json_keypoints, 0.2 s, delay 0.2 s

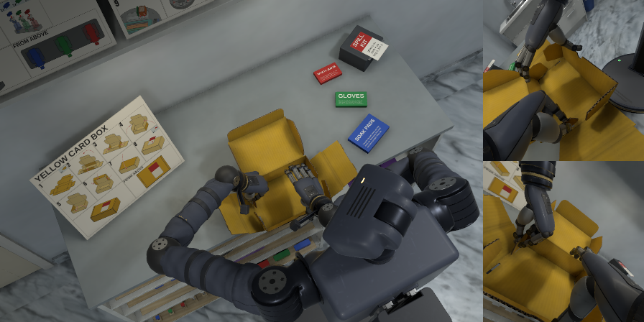R 387 -9 914, 26 4 -97, 97 -4 26, 96, tips 14 -37 106, 21 130 107, 4 131 108, -12 131 104, -31 125 83. L 450 122 896, 2 20 -98, 8 98 20, 0, tips 17 -39 125, 17 -51 125, 6 -45 63, -10 -43 56, -22 -42 51. Base. Camera -132 300 2530, 40 -11 -91, -45 -89 -9
{"right": {"points": [356.3, -14.2, 1030.0, 331.2, -6.4, 899.3, 443.2, -11.6, 929.1], "thumb": [14.2, -36.6, 105.8], "index": [20.9, 130.0, 107.0], "middle": [4.0, 130.6, 108.3], "ring": [-12.3, 130.6, 104.1], "little": [-30.8, 125.0, 83.2]}, "left": {"points": [446.7, 97.7, 1013.2, 450.5, 131.4, 897.7, 448.8, 111.9, 893.7], "thumb": [17.0, -38.7, 124.5], "index": [16.8, -50.6, 125.0], "middle": [6.2, -44.6, 62.9], "ring": [-10.4, -42.7, 55.6], "little": [-21.9, -41.6, 50.9]}, "base": [0.0, 0.0, 0.000]}

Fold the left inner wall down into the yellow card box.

{"right": {"points": [375.4, -14.7, 1033.8, 348.4, -6.8, 903.5, 460.8, -12.3, 931.6], "thumb": [16.1, -36.5, 106.8], "index": [21.2, 129.7, 107.6], "middle": [4.3, 130.8, 107.6], "ring": [-12.1, 131.3, 103.9], "little": [-30.8, 125.6, 83.6]}, "left": {"points": [447.3, 97.7, 1011.5, 450.6, 131.8, 896.1, 448.8, 112.1, 892.0], "thumb": [17.1, -67.7, 110.5], "index": [21.9, -25.6, 112.0], "middle": [6.2, -44.6, 62.7], "ring": [-10.7, -42.8, 55.3], "little": [-21.4, -41.6, 50.9]}, "base": [0.1, 0.0, 0.000]}
